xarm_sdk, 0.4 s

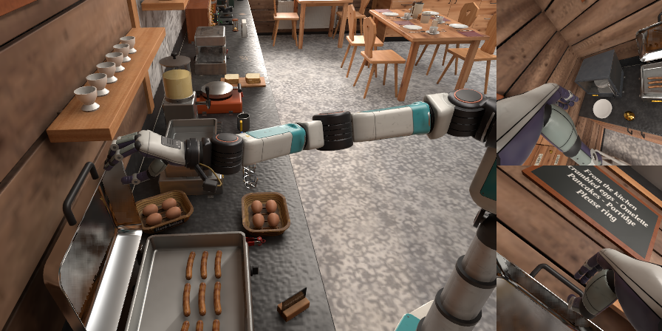R 765 -629 1403, 69 -52 -50, 40 -30 87, 31, tips 15 25 122, 21 71 122, 4 71 123, -13 71 120, -28 73 108. L 522 -8 1595, 0 0 -100, -100 0 0, 93, tips 15 10 122, 21 -103 119, 4 -105 123, -13 -106 119, -28 -101 98. Camera 1013 -53 1819, -60 -55 -58, -67 74 -1
right.set_servo_cartesian([765.2, -629.4, 1403.0, 120.0, 0.1, 52.8])
right.set_gripper_position(286)
right.move_thumb(15.0, 24.6, 122.0)
right.move_index(20.9, 70.6, 122.4)
right.move_middle(3.6, 71.1, 122.9)
right.move_ring(-12.7, 71.2, 119.8)
right.move_little(-27.5, 73.0, 107.7)
left.set_servo_cartesian([521.5, -8.0, 1595.4, 179.9, 0.0, -90.0])
left.set_gripper_position(850)
left.move_thumb(15.0, 9.7, 122.0)
left.move_index(21.3, -103.4, 119.1)
left.move_middle(4.0, -104.9, 122.9)
left.move_ring(-12.6, -105.6, 119.4)
left.move_little(-28.4, -101.5, 98.4)

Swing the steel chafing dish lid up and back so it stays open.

right.set_servo_cartesian([702.8, -581.7, 1420.8, 121.8, -0.1, 52.7])
right.set_gripper_position(371)
right.move_thumb(14.9, 18.6, 121.9)
right.move_index(21.0, 76.1, 122.8)
right.move_middle(3.7, 76.6, 122.8)
right.move_ring(-12.7, 77.6, 119.8)
right.move_little(-27.5, 78.4, 106.5)
left.set_servo_cartesian([521.0, -8.1, 1595.6, 180.0, 0.0, -90.0])
